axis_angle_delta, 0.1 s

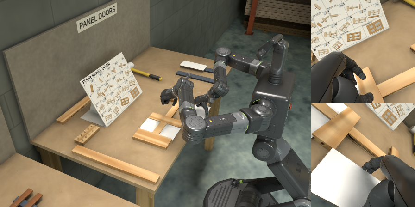R 374 16 38, 0 -2 -100, 100 0 0, 86, tips 14 -4 124, 24 98 126, 6 98 125, -10 42 56, -22 42 51. L 514 125 134, 1 -29 -96, -100 1 -1, 17, tips 15 -24 124, 15 -69 125, 6 -43 74, -10 -41 66, -22 -39 59. Base. Camera -36 1428 1100, 36 -74 -57, -89 -45 1

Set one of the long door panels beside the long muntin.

right position: 0.1 -0.1 -1.3; rotation: 0.75 -0.16 -0.64 0.2; gripper: 7.2; thumb: 0.0 1.3 0.1; index: 0.0 -0.6 0.1; middle: 0.0 -0.8 0.0; ring: 0.0 0.0 0.0; little: 0.0 0.0 0.0
left position: 0.0 0.0 0.0; rotation: 0.97 -0.23 0.00 0.1; gripper: 1.6; thumb: 0.0 0.0 0.0; index: 0.0 0.0 0.0; middle: 0.0 0.0 0.0; ring: 0.0 0.0 0.0; little: 0.0 0.0 0.0
base: 0.0 0.0 0.0
